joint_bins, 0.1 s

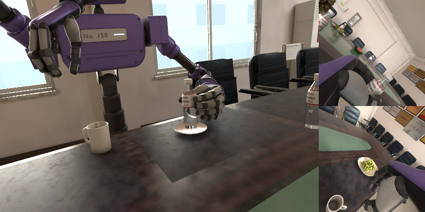R joints 136 27 -112 123 97 -101 141, 606 -231 313, 0 -1 -100, 56 -83 1, 42, tips 26 48 217, 41 116 220, 11 116 220, -17 70 116, -37 68 104. L joints 6 49 -26 117 45 1 84, 707 221 136, 28 -96 -1, -96 -28 -8, 52, tips 29 -42 218, 37 -120 220, 7 -120 219, -22 -118 213, -48 -118 191. Torso joints 381. Camera 1380 -196 334, -89 36 -26, 40 91 -9

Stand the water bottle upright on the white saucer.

128 128 128 128 128 128 128 64 128 128 128 128 128 128 128 128 128 128 128 128 128 128 128 128 128 127 128 128 129 128 57 128 128 128 128 128 128 128 128 128 128 128 128 128 128 128 128
